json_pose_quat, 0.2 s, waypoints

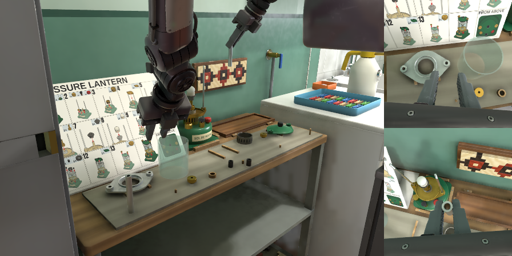R 506 -81 353, 56 17 -81, 30 -95 0, 13. L 360 339 166, 57 -13 -81, -23 -97 0, 28. Base. Camera -243 740 433, 72 -61 -33, -65 -76 0
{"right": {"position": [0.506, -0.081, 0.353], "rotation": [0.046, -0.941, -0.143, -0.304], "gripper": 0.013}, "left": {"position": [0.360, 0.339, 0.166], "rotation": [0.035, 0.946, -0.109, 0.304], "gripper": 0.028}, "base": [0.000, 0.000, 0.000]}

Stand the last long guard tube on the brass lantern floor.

{"right": {"position": [0.544, -0.040, 0.383], "rotation": [0.062, -0.933, -0.183, -0.304], "gripper": 0.009}, "left": {"position": [0.332, 0.394, 0.153], "rotation": [0.037, 0.944, -0.122, 0.305]}}
